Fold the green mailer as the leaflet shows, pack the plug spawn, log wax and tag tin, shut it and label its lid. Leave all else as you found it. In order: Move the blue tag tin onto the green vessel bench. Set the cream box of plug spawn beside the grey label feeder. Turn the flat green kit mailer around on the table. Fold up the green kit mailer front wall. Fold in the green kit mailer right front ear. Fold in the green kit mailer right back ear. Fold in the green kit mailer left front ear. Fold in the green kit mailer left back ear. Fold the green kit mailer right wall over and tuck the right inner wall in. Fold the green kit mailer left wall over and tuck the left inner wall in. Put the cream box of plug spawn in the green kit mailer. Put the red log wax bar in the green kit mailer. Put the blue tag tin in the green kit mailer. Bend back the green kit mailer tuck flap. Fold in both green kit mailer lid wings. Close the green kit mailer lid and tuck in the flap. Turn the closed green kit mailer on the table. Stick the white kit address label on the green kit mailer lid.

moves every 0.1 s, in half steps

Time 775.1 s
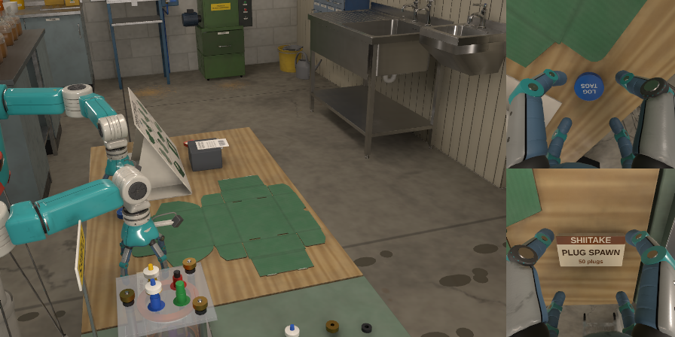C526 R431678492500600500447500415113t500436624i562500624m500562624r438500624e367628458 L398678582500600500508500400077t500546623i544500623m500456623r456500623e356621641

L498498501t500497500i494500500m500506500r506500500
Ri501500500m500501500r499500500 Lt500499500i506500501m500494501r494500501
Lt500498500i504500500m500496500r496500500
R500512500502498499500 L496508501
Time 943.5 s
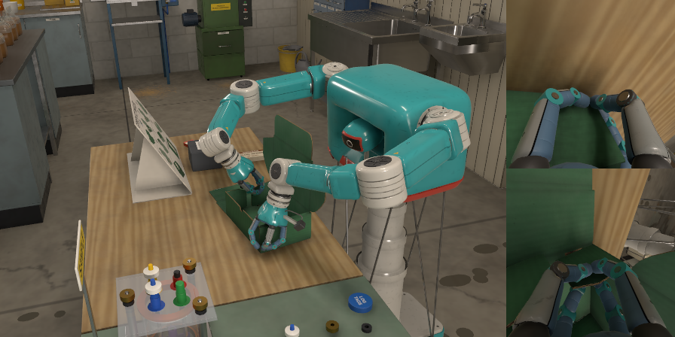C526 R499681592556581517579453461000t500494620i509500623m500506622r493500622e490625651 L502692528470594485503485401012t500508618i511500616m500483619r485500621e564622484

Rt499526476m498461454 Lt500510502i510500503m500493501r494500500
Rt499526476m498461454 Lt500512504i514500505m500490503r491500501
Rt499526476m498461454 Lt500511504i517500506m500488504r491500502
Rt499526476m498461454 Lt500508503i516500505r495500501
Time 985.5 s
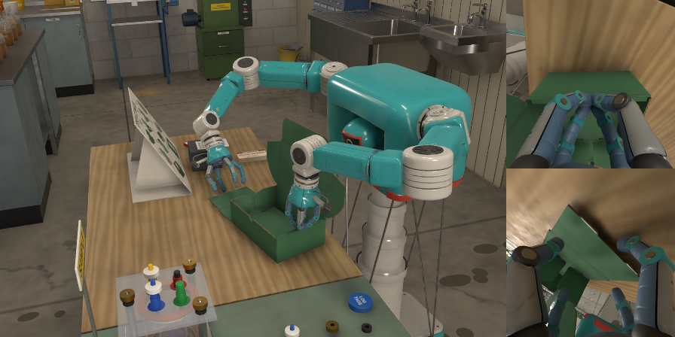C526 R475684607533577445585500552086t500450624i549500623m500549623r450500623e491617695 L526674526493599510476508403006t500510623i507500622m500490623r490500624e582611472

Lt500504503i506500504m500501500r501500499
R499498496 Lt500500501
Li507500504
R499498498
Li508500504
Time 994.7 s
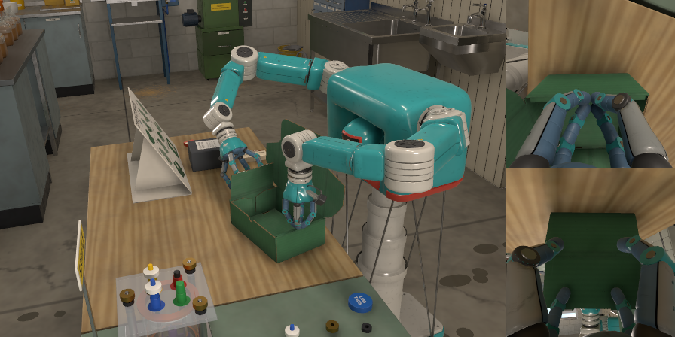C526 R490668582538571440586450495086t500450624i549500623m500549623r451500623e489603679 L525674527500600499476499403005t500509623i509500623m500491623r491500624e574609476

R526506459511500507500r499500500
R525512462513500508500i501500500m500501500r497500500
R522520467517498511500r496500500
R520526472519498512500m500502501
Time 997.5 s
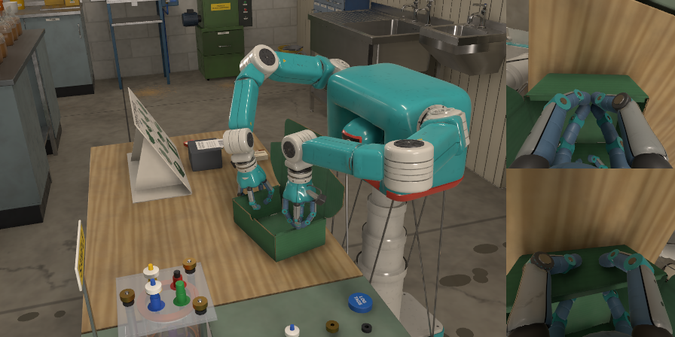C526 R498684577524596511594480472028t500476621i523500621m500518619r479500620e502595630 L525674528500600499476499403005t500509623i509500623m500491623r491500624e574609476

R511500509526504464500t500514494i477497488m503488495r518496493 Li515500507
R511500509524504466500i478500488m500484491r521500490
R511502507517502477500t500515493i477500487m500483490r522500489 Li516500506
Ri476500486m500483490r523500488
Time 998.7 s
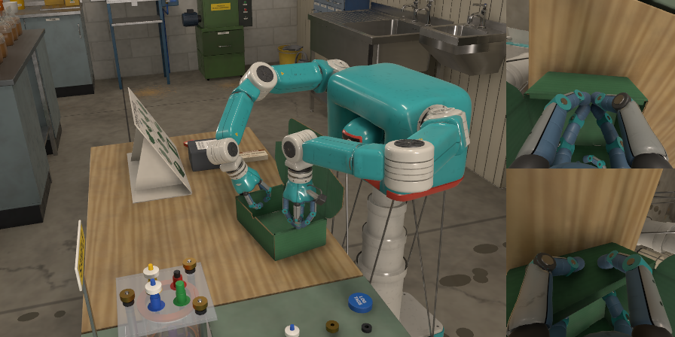C526 R500684579548585521584463461016t500483618i519500620m500512617r486500617e501607628 L525674528500600499476499403006t500509623i508500623m500490623r491500624e574609476

R504522501502502499500t500514493i474500483m500482488r520500487
R506520498t500512495i475500486m500484491r517500491 Li517500506
R506524500t500510496i478500488m500486493r514500493
R506528500500502500500t500509497i479500490m500488494r513500494
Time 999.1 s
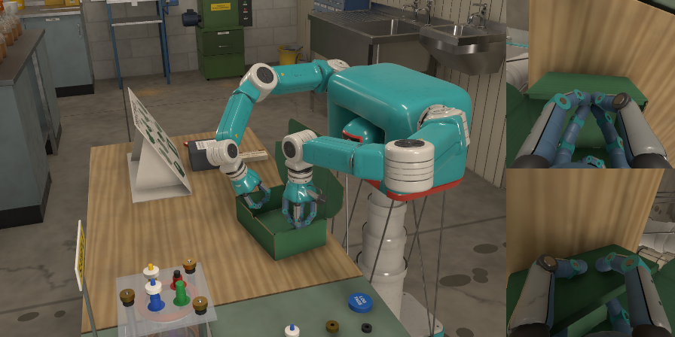C526 R500685579547586521584463461011t500485617i517500619m500510616r490500616e501607627 L525674528499600499476499403006t500509623i509500623m500490623r491500624e574609476

R506530500t500507497i482500491m500490495r510500495 Lr500500499
Rt500505499i485500493m500493497r508500497 Li518500507
R506528500499500498500t500503500i487500495m500495498r505500499
R506528500t500502501i489500496m500497499r503500500
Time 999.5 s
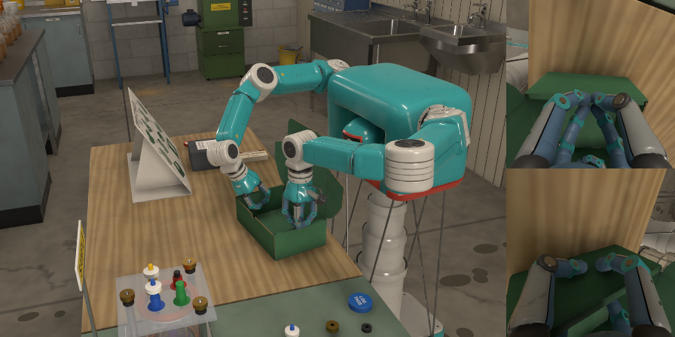C526 R500686579547586521585464461012t500485618i517500619m500510617r489500617e501608627 L525674528499600499476499403006t500509623i509500622m500490623r490500623e574610476

R506522500t500501501i491500497m500498500r502500500
Rt500499501i495500499m500501501r499500501
Ri497500499
R507512502t500501500i500500499m500499500r501500500
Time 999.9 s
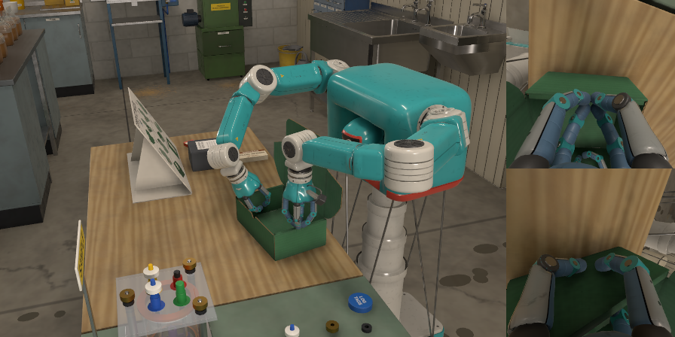C526 R500688580547586521585464461014t500484619i517500620m500512618r488500618e501608627 L525674528500600499476499403006t500509623i509500622m500490623r491500623e574609476

R505510502500500500500t500500499i501500500m500500499r499500500
R506508504502500499500t500499499i502500500m500501499
R506510504
R506510504m500501500
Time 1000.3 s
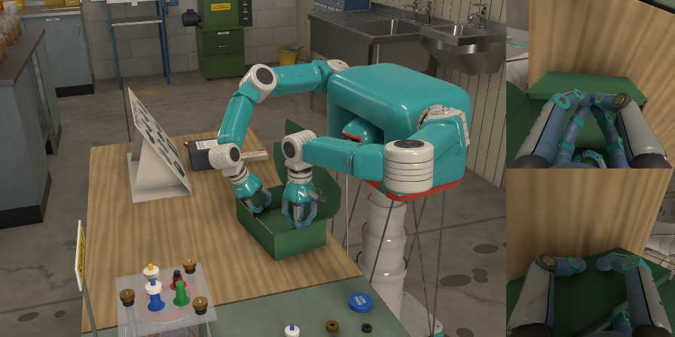C526 R500689580545587521585465461016t500483618i518500619m500512617r488500618e501608627 L525674528500600499476499403006t500509623i509500622m500490623r491500623e574609476

R506512504 Li518500508
R504514505
R504514505r500500499
R502516506 Li519500507
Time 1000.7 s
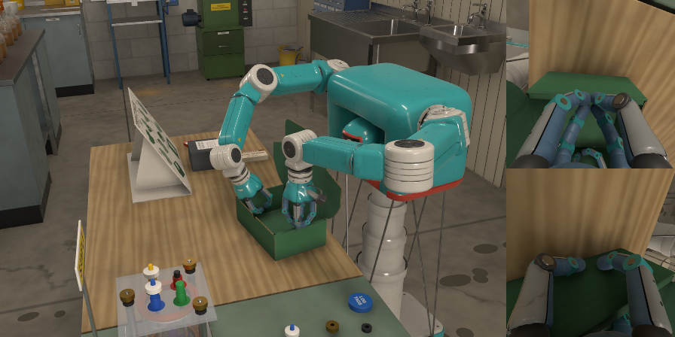C526 R501689580544587522586466461017t500482618i519500620m500513617r487500618e501608627 L525674528500600499476499403006t500509623i509500623m500490623r491500623e574609476

R502516506i499500500
hold
R502514506502502493500i498500500
Rt500501500 Li520500507
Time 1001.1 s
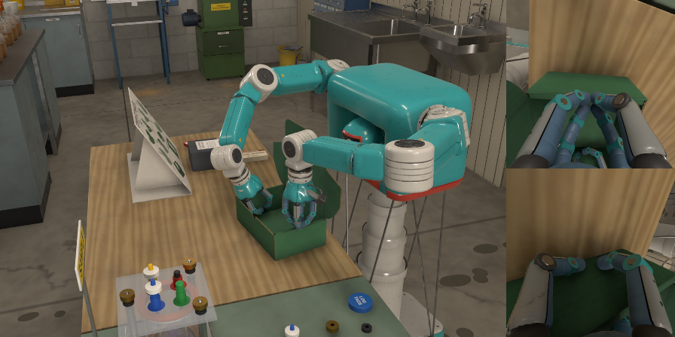C526 R501690580544587522586467462017t500482618i520500620m500513617r487500617e501608627 L525674528499600499476499403006t500509623i509500623m500490623r491500623e574609476

hold
Rt500497501i502500500m500505501r494500501
R502512506501502491500t500491504i507500502m500511504r489500504
R502512506502502489500t500487505i510500503m500513505r487500505
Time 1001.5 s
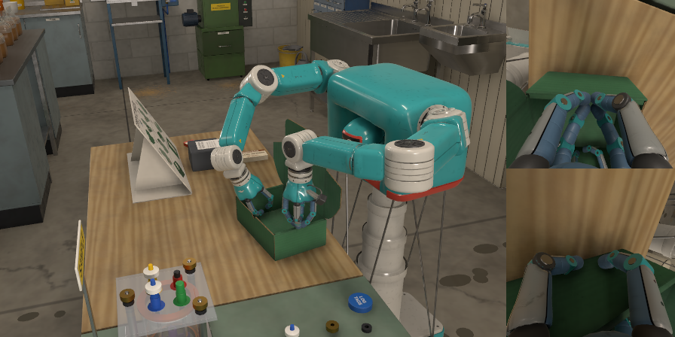C526 R501690579544587523586466462028t500477621i523500621m500518619r481500619e501608627 L525674528499600500476499403006t500509623i509500623m500490623r491500623e574609476

R501508508504502488500t500487504i511500503m500512504r489500504
R501506508504504488500t500495502i506500502r492500503
R501508508504504488500i502500500m500505501
R501510510504504486500t500501500m500503501r497500501 Li521500506
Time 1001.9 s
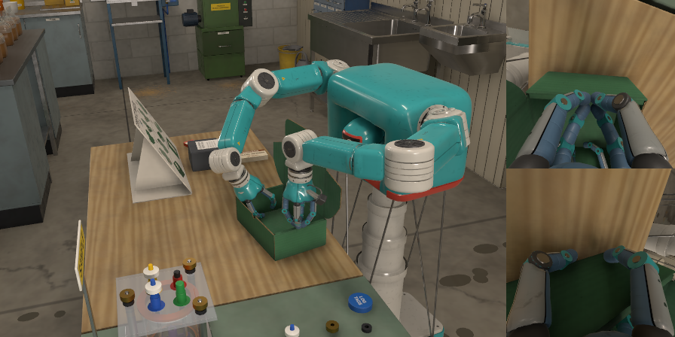C526 R502690580548584525585463461045t500470624i530500623m500528622r473500622e502611626 L525674528499600499476499403006t500509623i509500623m500490623r491500623e574609476

R501512510504504486500i499500500r497500501
R499514511506502485500r497500501
Rr496500501 Li521500507
hold
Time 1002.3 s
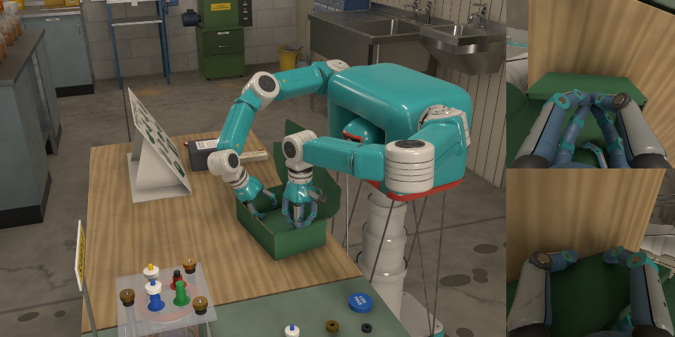C526 R502690580550582526584461461045t500471623i530500623m500529623r473500622e502613625 L525674528499600499476499403006t500509623i509500622m500490623r491500623e574610476

Rr495500501
Li521500508
hold
R497504510501504496500r494500502
R496492508496504501500
R496480506494504506500r494500502
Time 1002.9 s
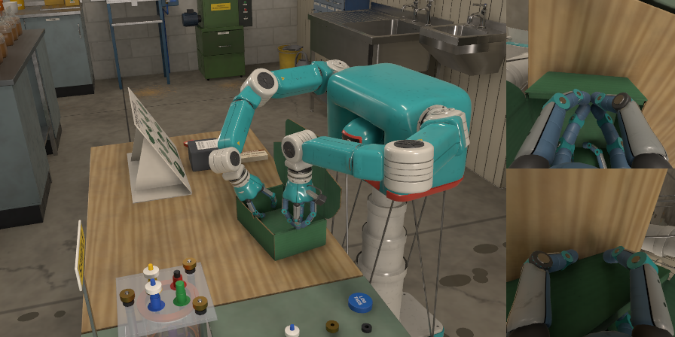C526 R502689580547584525585464462045t500471623i529500623m500529623r469500624e501611626 L525674528500600500476499403006t500509623i510500623m500490623r491500623e574609476

R494470502491504510500
R496458499487502517500r501500500
R497446499485500524500r503500499
R497440499484498529500
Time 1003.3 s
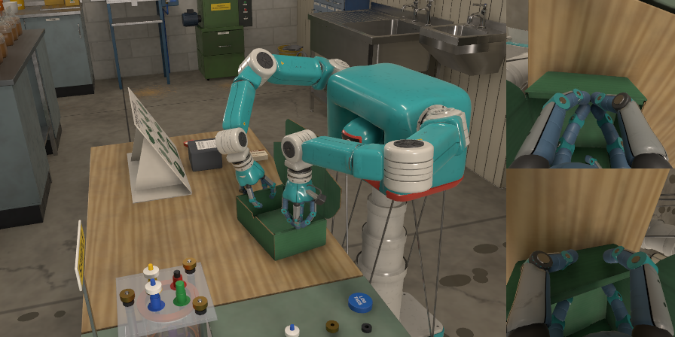C526 R500680580534593516590474464045t500471623i529500623m500529623r469500624e501597631 L525674528500600499476499403006t500509623i510500623m500490623r491500623e574609476

R497442499484496529500
R497442499484496529500
R499446498486496528500r501500500e531424517
R499466498491498518500
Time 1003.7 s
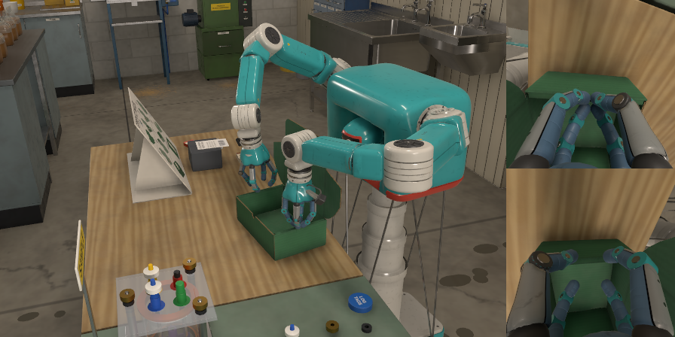C526 R499668580513599507594490469045t500471623i529500623m500529623r470500623e506579636 L525674528500600499476499403006t500509623i510500623m500490623r491500623e574609476

Li520500508
Li520500508
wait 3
L504520499
hold
hold
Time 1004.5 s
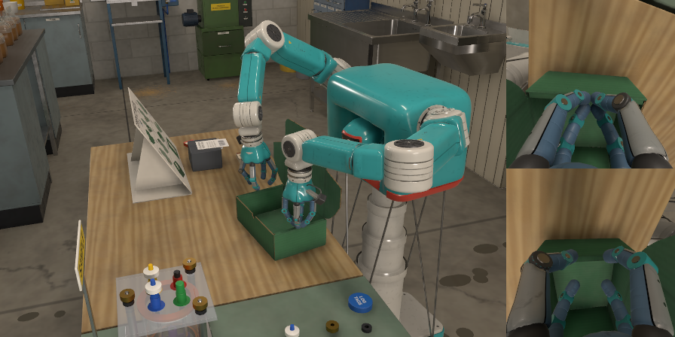C526 R499668580512599506594490469045t500471623i529500623m500529623r470500623e507577637 L525673528500600499476499403006t500509623i509500624m500490623r491500623e574609476

R501502497497478503500t500497500i503500500m500503500r498500500
R502506499496458506500 Li520500506
R500508500494450506500t500498500
R500506500491448505500i501500500
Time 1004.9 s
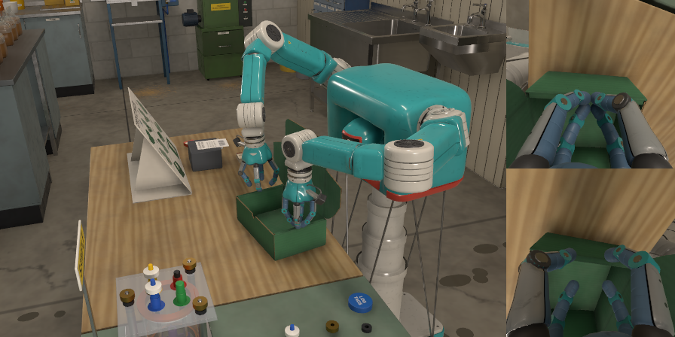C526 R499669580507600506600493493050t500468623i532500623m500531623r469500623e506577637 L525674528500600500476499403006t500509623i509500623m500490623r491500623e574609476

R500506500491448505500
R500508500492450507500 Li520500507
R500508500492450507500
R500506500494452506500
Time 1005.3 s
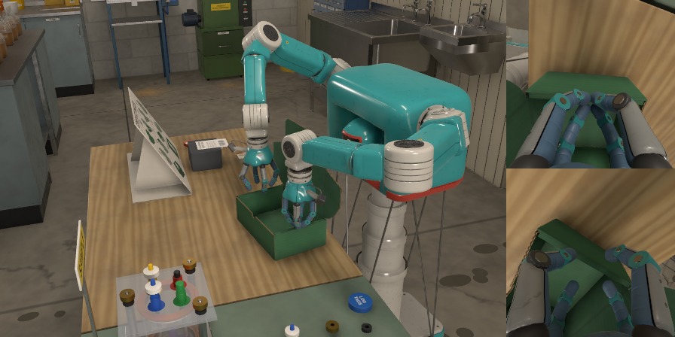C526 R499671580501600502595498532050t500468623i532500623m500532623r468500623e504578640 L525674528500600500476499403006t500509623i509500623m500490623r491500623e574609476

R500508500497470503500
R502512499
R500512500
R500512500
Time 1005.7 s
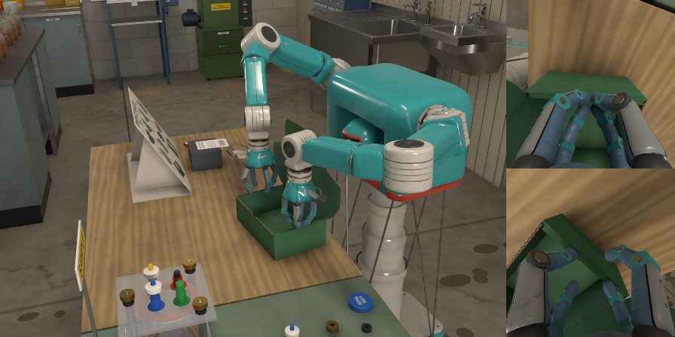C526 R499673580500600500590500544050t500468623i532500623m500532623r468500623e504579640 L525674528500600499476499403006t500509623i509500623m500490623r491500623e574609476

R500518500
R500524500
R501528502
R501532502t500499501
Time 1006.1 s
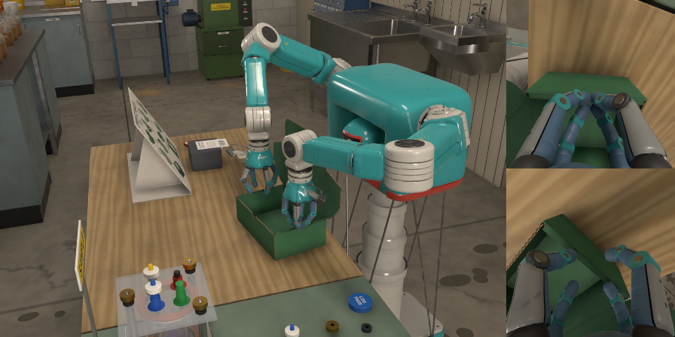C526 R499673579499600500590501544051t500469622i532500623m500533622r468500623e503580640 L525674528499600499476499403006t500509623i509500623m500490623r491500623e574610476

Rm500499502 Li521500507
Rm500498503
R501532502t500498502
hold
Rt500498502m500498503 Lr501500500
R501522502
R501506502t500497502m500498503 Lr501500501
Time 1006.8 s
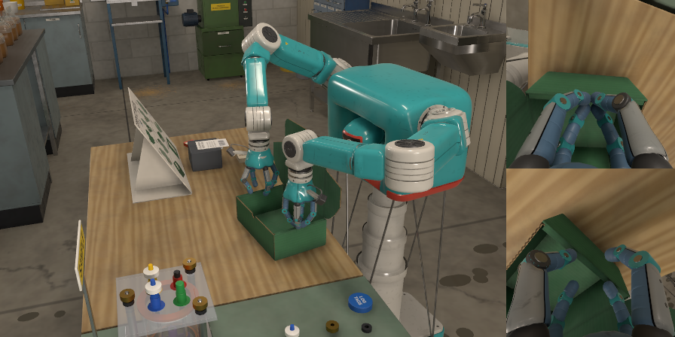C526 R499673579499600500590501544050t500468623i532500623m500532623r468500623e503580640 L525674528499600499476499403006t500509623i509500623m500490623r490500623e574610476

R499490503
R498472501
R484462520500516500500t500493499i507500500m500507500r492500500 L504508499
R458468561500542500500t500486499i516500500m500516499r484500500 L506490498r500500499
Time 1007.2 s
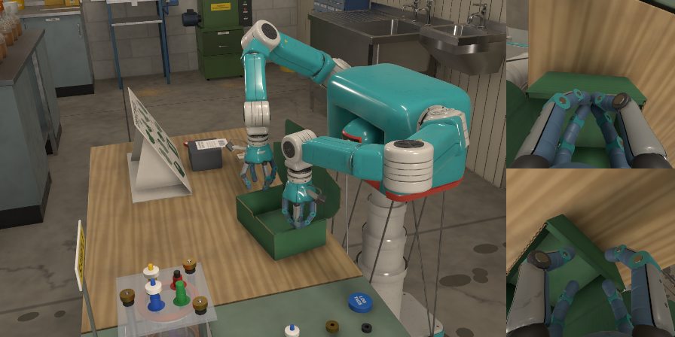C526 R499669580500600501590500543052t500466625i532500623m500531625r468500623e504577643 L525674528500600499476499403006t500509623i510500623m500490623r491500624e574609476

R441476594500558500500t500479499i523500500m500524499r477500500e497462577 L506470500499500498500i521500507
R439476606500564500500t500475499i527500499m500528498r473500499 L504454499i499500500
R450478608500560500500t500481499i521500499r479500499 L514458480500504500500t500508500i493500495m500492500r492500500
R463484612500552500500e499480596 L530474452500508500500t500517500i499500494m500484500r483500500
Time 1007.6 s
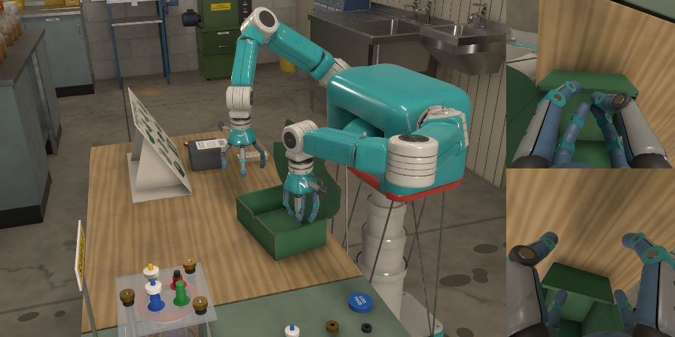C526 R487664600500600500600500502101t500442624i556500624m500556624r444500624e504569661 L526667527501600499476500403006t500509623i526500629m500490623r491500623e577606475

R481490617500540500500e494500616 L544486430500512500500t500524500i512500495m500476500r476500500
R499492619501530502500i502500500m500503500e495520633 L552494419500516500500t500527500i522500497m500472500r472500500
R511498623503522501500e505530638 L555498413500516500500t500521500i521500499m500477500r476500500
R516498621502518499500m500501500e518536638 L555498413500516500500
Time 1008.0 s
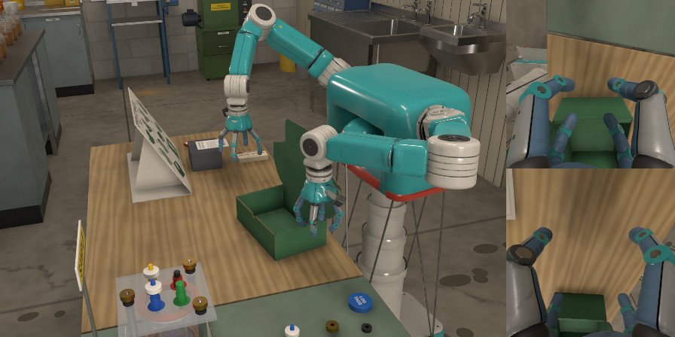C526 R484663629500600500596500472117t500435623i565500623m500565623r435500623e504572689 L536665509500600500465500406063t500539623i538500623m500463623r463500623e595604468

R518498621500518500500e534540636 L552498412500516500500m500492500r492500500
R519500623500518500500e548548634 L553498414500516500500
R518502621501518502500e560550625 L555500413500516500500
R518502621501516502500e574552616 L554500412500518500500
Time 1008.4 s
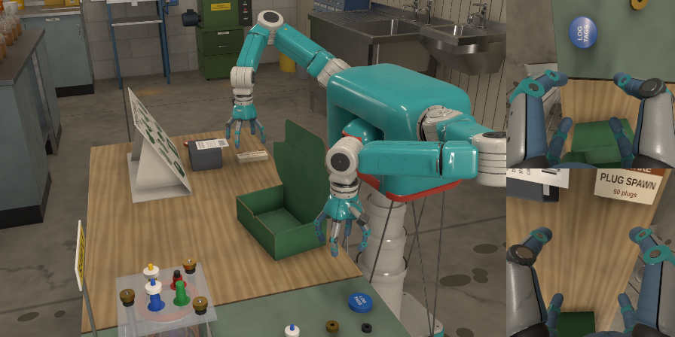C526 R488663656500600500591500459117t500435623i565500623m500565623r435500623e514582718 L548665490500600500454500411076t500544623i545500623m500455623r455500623e615601465

R518514614500516500500e579556602 L549514420500516500500
R516536602502516499500 L540538433500512500500
R510560573502510499500 L526560453500508500500
R505582534 L511576477
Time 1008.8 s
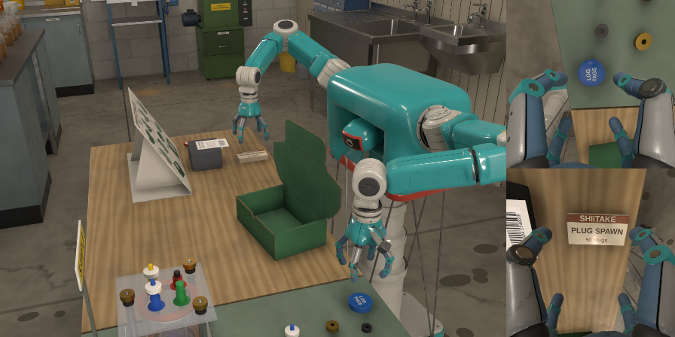C526 R492669676500600500587500450117t500435623i565500623m500565623r435500623e529593735 L556671476500600500446501416076t500545623i545500623m500455623r455500623e626601466

R501574510500502500500 L502564495500502500500
R500536500 L500530500
R500506500
hold
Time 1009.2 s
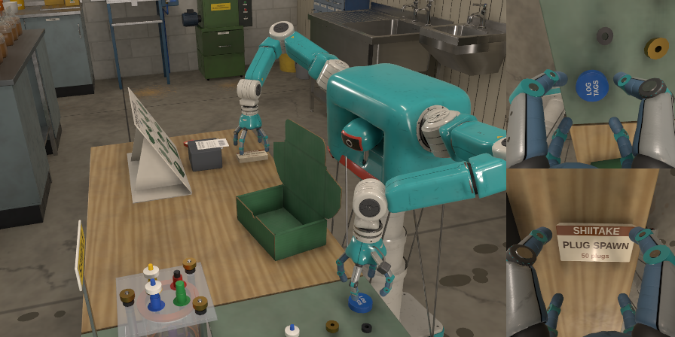C526 R492681678500600500586500449117t500435623i565500623m500565623r435500623e526594733 L557681474500600501445501416076t500545623i545500623m500455623r455500623e624604465

hold
hold
hold
L500498500
hold
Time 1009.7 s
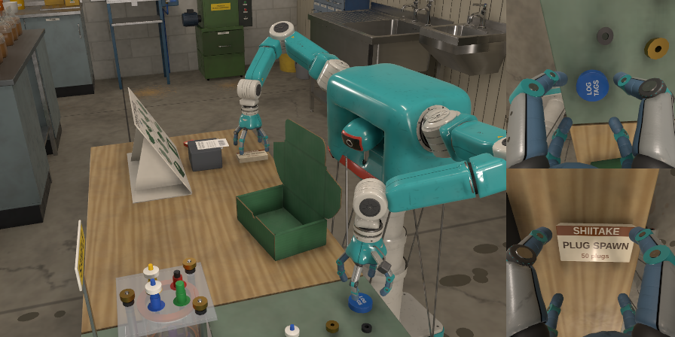C526 R492681678500600500586500449117t500435623i565500623m500565623r435500623e526594733 L557681474500600501445501416076t500545623i545500623m500455623r455500623e624604465

hold
hold
R504518518500502500500
R505536534500504500500t500504500i495500500m500496500r504500500e510520511
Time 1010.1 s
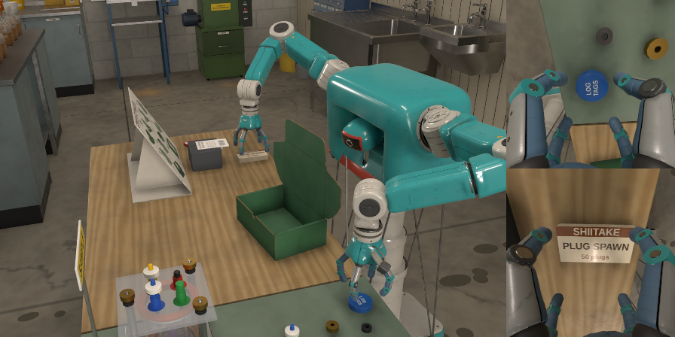C526 R492681678500600500586501449117t500435623i565500623m500565623r435500623e526594734 L557681474500600501445501416076t500545623i545500623m500455623r455500623e624604465

R503540528500504500500t500505501i494500501m500494501r506500501e506516511
R503534514t500504500i497500500m500497500r503500500
R501528502t500502501i496500501m500496501r504500501
R500522500t500506501i491500501m500491501r509500501
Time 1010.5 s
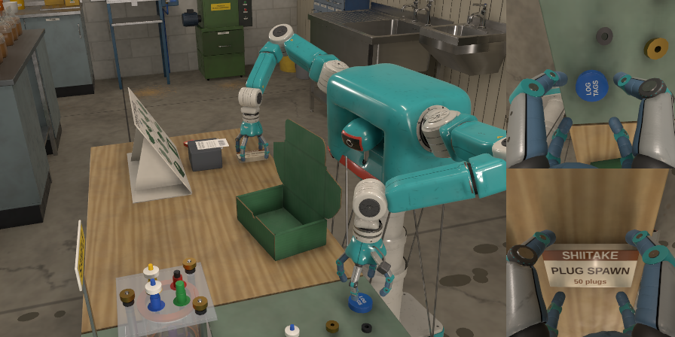C526 R493691683500600500585500448108t500439623i561500623m500560623r440500623e526597734 L557681474500600501445501416076t500545623i545500623m500455623r455500623e624604465

R501512502t500499500i498500500m500498500r502500500
R503502501t500503500i494500500m500494500r506500500
Rt500497499i505500499m500505499r495500499
Rt500502499i498500499m500498499r502500499
Rt500504499i497500499m500497499r503500499
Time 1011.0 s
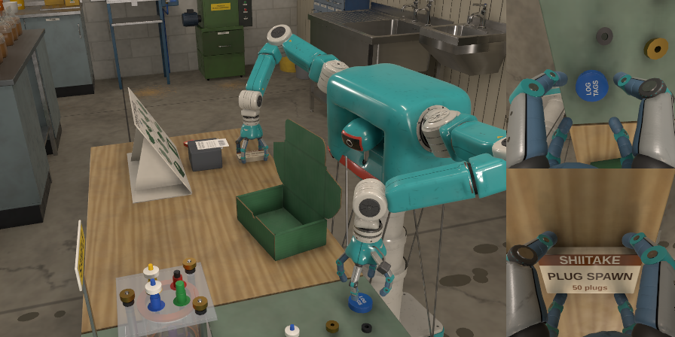C526 R493692683500600500585500447101t500442623i556500623m500556623r444500623e525597734 L557681474500600501445501416076t500545623i545500623m500455623r455500623e624604465

Rt500506500i496500500m500496500r504500500
Rt500506500i495500500m500495500r505500500
Ri495500500m500495500r506500500
Ri495500500m500495500
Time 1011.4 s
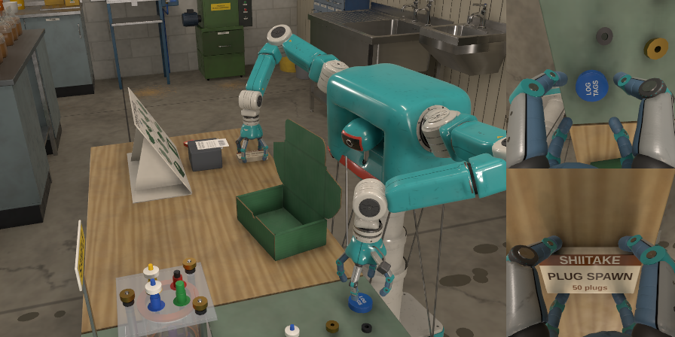C526 R493692683500600500585500448089t500448623i551500623m500550623r450500623e525597734 L557681474500600501445501416076t500545623i545500623m500455623r455500623e624604465

Rt500502500i495500500m500495500r505500500
Rt500503500i495500500m500495500r505500500
Rt500503500i495500500m500495500r505500500
Rt500504500i500500501m500499500r505500500
Rt500499500i499500500m500499500r501500500
Rt500503501i492500500m500493500r506500500
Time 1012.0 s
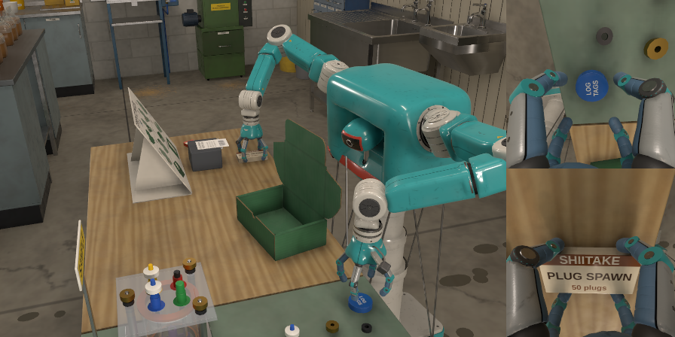C526 R493692683500600500585501447083t500451623i548500623m500547623r454500623e525597734 L557681474500600501445501416076t500545623i545500623m500455623r455500623e624604465

Rt500507500i486500498m500487499r511500499
Rt500510499i484500498m500484498r515500498
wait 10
R500496500
R500488500
R500480500
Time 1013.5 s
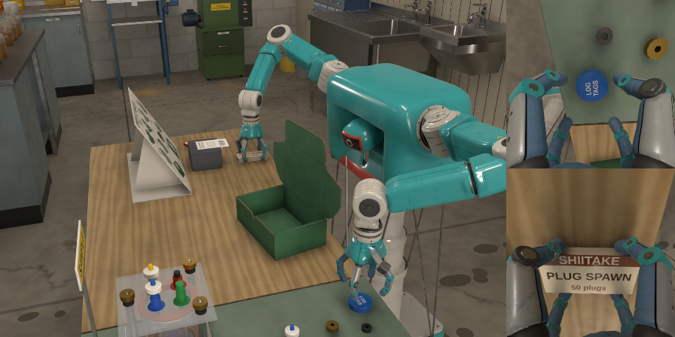C526 R493692683500600500585500448079t500452623i546500623m500545623r457500623e525597734 L557681474500600501445501416076t500545623i545500623m500455623r455500623e624604465

R503470501
R502460499
R500450500
R503446501
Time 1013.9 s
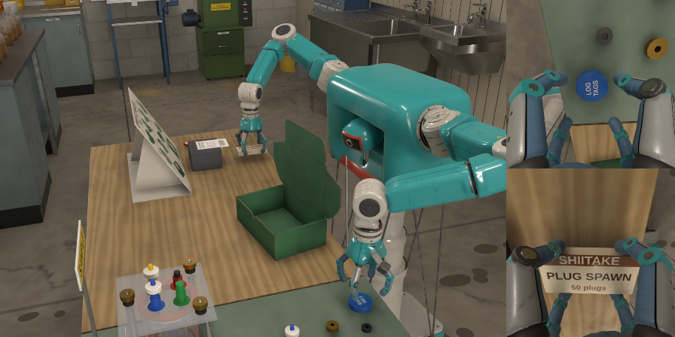C526 R493684683500600500585500447079t500452623i546500623m500545623r457500623e529596736 L557681474500600501445501416076t500545623i545500623m500455623r455500623e624604465

R503464501
R500486500
Rm501486498
R500498500m501486498
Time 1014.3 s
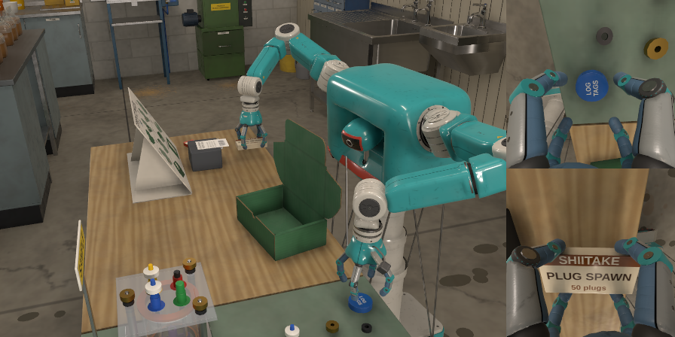C526 R493679683500600500585500447079t500452623i546500623m500545623r457500623e531596737 L556681474500600501445501416076t500545623i545500623m500455623r455500623e624604465

Rm501486498
Rm501487498
Rm501487498
R501496502m502487498
Rm502487498
Rm502487498
R503498501m502487498
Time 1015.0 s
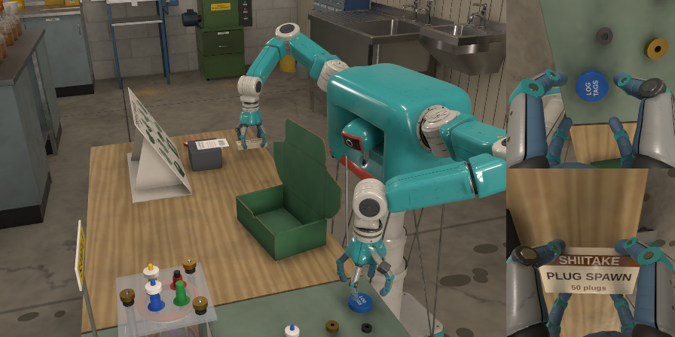C526 R493679683500600500585500447079t500452623i546500623m500545623r457500623e532596737 L557681474500600501445501416076t500545623i545500623m500455623r455500623e624604465

Rm502487498
R502478499m502487498
R500444494m502487498
R497432473500498500500m502487498
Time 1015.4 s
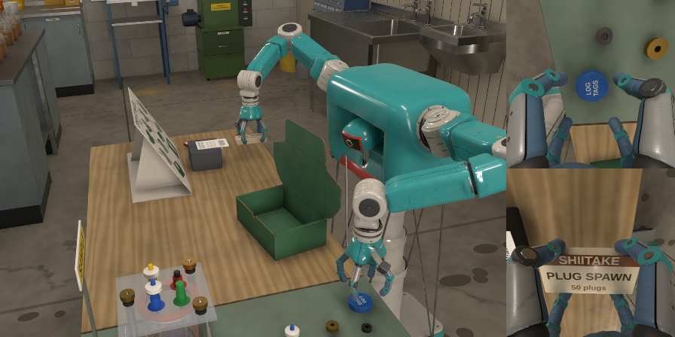C526 R493672682500600500585500447079t500452623i546500623m500545623r457500623e533596738 L557681474500600501445501416076t500545623i545500623m500455623r455500623e624604465

R492446441500494500500m502487498
R486466412502492499500m502487498
R485482395502492499500m502487498e413462426
R484488387500490500500m502487498
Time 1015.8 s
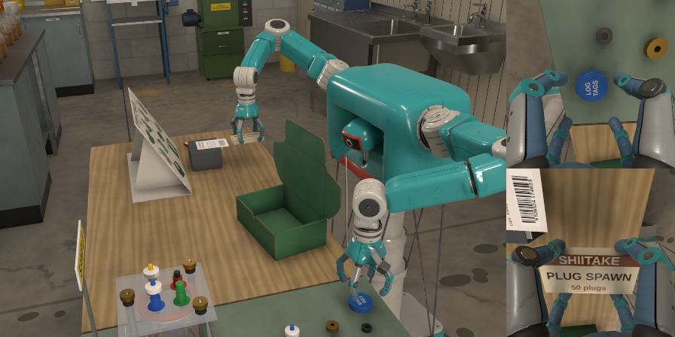C526 R489666663500600501588501453079t500452623i546500623m500545623r457500623e520590728 L556681474500600501445501416076t500545623i545500623m500455623r455500623e624604465

R486490384498490501500m502487498
R485492383497490499500m502487498
R484492385499490498500m502487498
R484492385500490500500m502487498
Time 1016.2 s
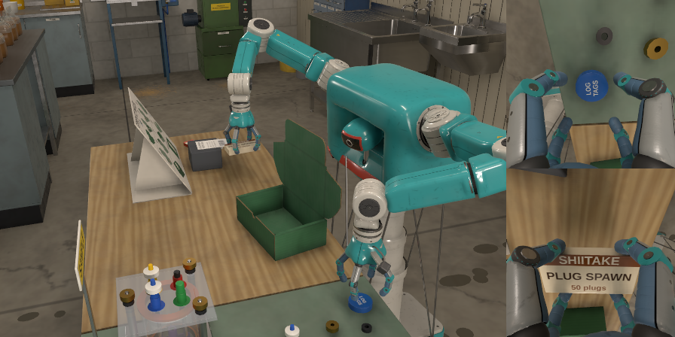C526 R485665637500600501591500459079t500452623i546500623m500545623r457500623e503585706 L556681474500600501445501416076t500545623i545500623m500455623r455500623e624604465

R483492383498490501500m502487498e456492390
R487492384498490501500m502487498
R496492383500490500500m503487498
R512494386500492500500i485500498m503487498
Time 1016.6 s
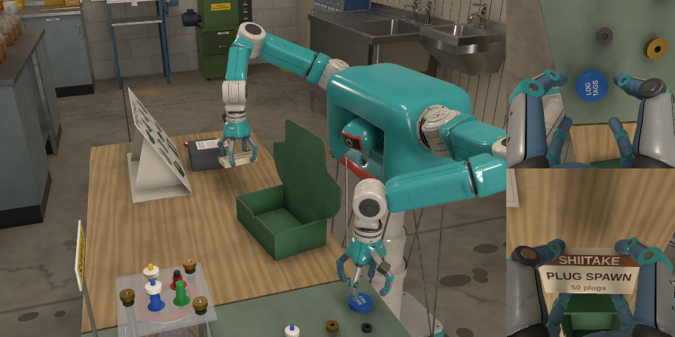C526 R483664611501600501594500466079t500452623i546500623m500545623r457500623e495585681 L556681474500600501445501416076t500545623i545500623m500455623r455500623e624604465

R532496390m503487498
R548498395m503487498
R558498398m503487498
R561500401m503487498
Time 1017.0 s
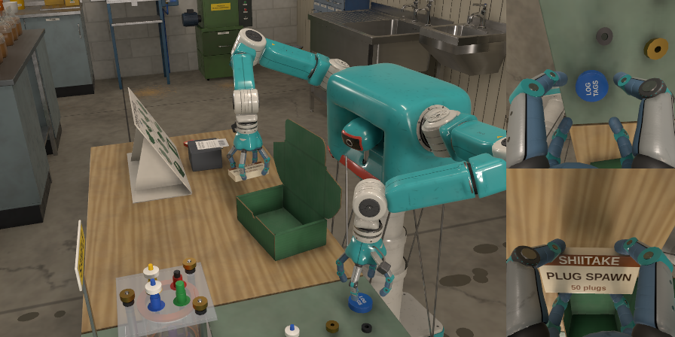C526 R493664588500600501594500467079t500452623i546500623m500545623r457500623e494586659 L556681474500600501445501416076t500545623i545500623m500455623r455500623e624604465

R564500402m503487498r512500498
R561508407m503487498e528510404
R555524415m503487498e530518409
R540544438m503487499
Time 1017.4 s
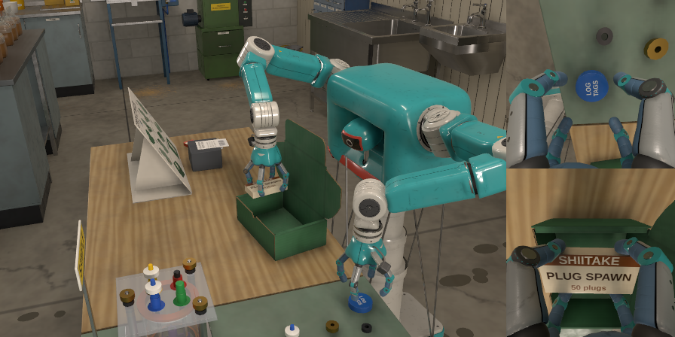C526 R505668568500600501594501467079t500452623i546500623m500545623r457500623e500589638 L557681474500600501445501416076t500545623i545500623m500455623r455500623e624604465

R520560472m503487499
R504568494m503487499
R501568502m503486498 L501496502
R501558502m503486498
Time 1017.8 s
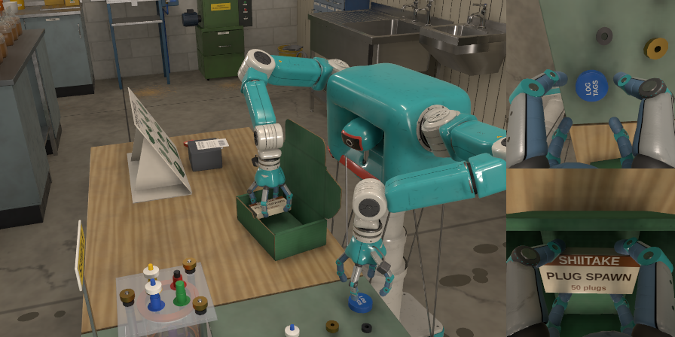C526 R506683566500600501594501467079t500452623i546500623m500545623r457500623e500597632 L556681474500600501445501416076t500545623i545500623m500455623r455500623e624604465

R503546501m503486498
R500534500m503487498
R501530502m503487498r512500499
R501518502t500504500i492500500m501493500r506500500
